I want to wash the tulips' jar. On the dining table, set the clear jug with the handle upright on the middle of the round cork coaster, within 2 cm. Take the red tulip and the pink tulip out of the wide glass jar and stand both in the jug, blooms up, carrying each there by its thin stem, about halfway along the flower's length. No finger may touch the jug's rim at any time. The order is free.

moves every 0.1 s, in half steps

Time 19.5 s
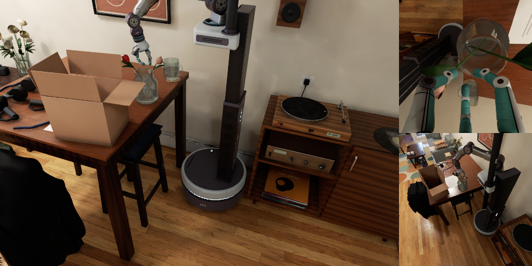C537 R435647609523597510434508575030t500478623i519511623m481511623e462553620

R524536498
R527540499501502502500
R529532502
R526518506500500500500
R517508506
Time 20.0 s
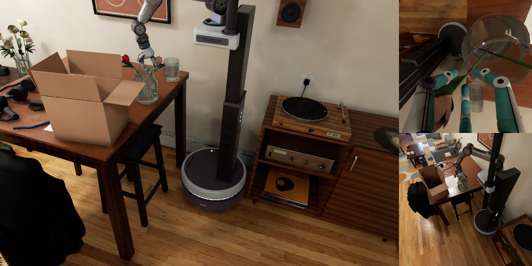C537 R441655609523597510435507575030t500478623i519511623m481511623e463555618

hold
hold
Rt500505500i495497500m504498500
hold
Rt500505500m504498500
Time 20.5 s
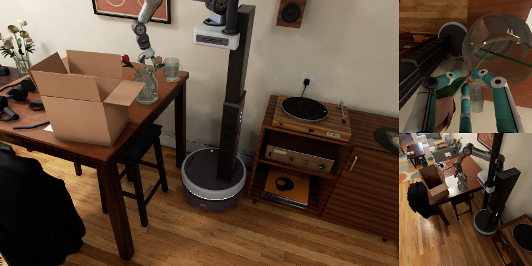C537 R442655609523597510435507575022t500482623i515509623m484509623e463555618

Rt500505500i495497500m504497500
Rt500505500i495497500m504498500
Rt500505500i495497500m504497500
Rt500505500i495497500m505497500
Rt500506500i495497500m503498500
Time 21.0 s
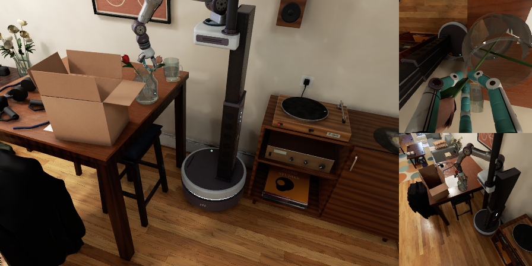C537 R441655609523597510435507575011t500489624i510506624m488507624e463555618

Rt500506499i499500499m500500499
Rt500507499
Rt500503498i496498498m504498498
Rt500505497i491495496m509495496
Ri491495496m510494496
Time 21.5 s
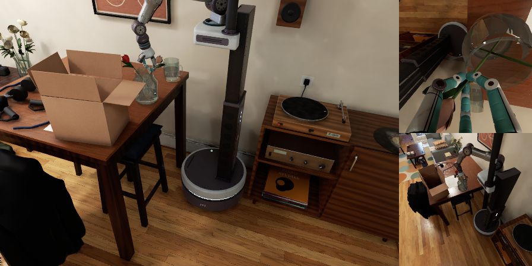C537 R442655609523597510435507575005t500493623i506503622m488507623e463555618

Ri494497497m508495497
Rt500503498
hold
hold
R510488501498502505500
